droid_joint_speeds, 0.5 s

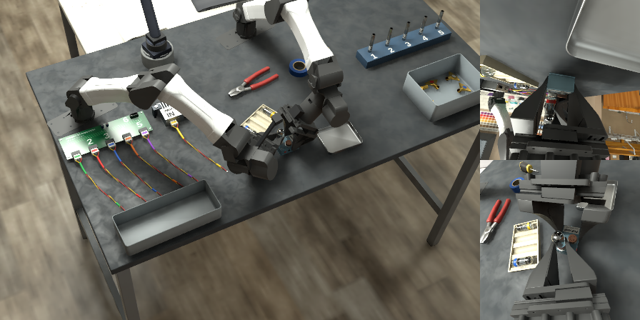R joints 24 60 56 47 34 110, 496 69 56, -19 82 -54, 98 21 -2, 18. L joints 14 52 57 70 49 -88, 509 109 15, -14 -64 -76, 98 -21 -1, 39. Camera 1329 -773 1467, -47 40 -79, 62 79 3

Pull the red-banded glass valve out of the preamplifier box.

[-0.01, -0.12, -0.04, -0.04, -0.24, 0.00, 0.81, -0.01, 0.01, -0.01, 0.01, 0.02, -0.04, 0.61]
